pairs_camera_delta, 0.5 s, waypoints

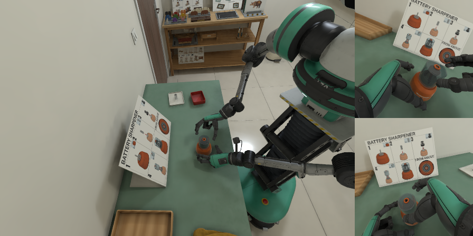R 150 90 873, -25 96 16, -89 -29 36, 79, tips 15 0 125, 24 93 126, 6 95 125, -10 40 66, -22 39 59. L 165 183 896, -32 -17 93, 88 -41 22, 96, tips 15 12 123, 23 -106 124, 6 -106 125, -10 -40 66, -21 -39 60. Base. Camera 860, -10 -64 -76

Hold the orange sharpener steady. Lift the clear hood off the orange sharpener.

R: position x=-7 y=+32 z=+7 rotation rx=+0.1 ry=+0.0 rz=+0.0 grip=-4 thumb thumb_x=+0 thumb_y=+2 thumb_z=+0 index index_x=+0 index_y=-1 index_z=+0 middle middle_x=+0 middle_y=-3 middle_z=+0 ring ring_x=+0 ring_y=+0 ring_z=+0 little little_x=+1 little_y=+0 little_z=+0 | L: position x=-12 y=-6 z=+35 rotation rx=-0.1 ry=-0.1 rz=-0.1 thumb thumb_x=+0 thumb_y=+0 thumb_z=+0 index index_x=+0 index_y=+0 index_z=+0 ring ring_x=+0 ring_y=+0 ring_z=+0 little little_x=+0 little_y=+0 little_z=+0 | base forward=+0 left=+0 turn_left=+0.0
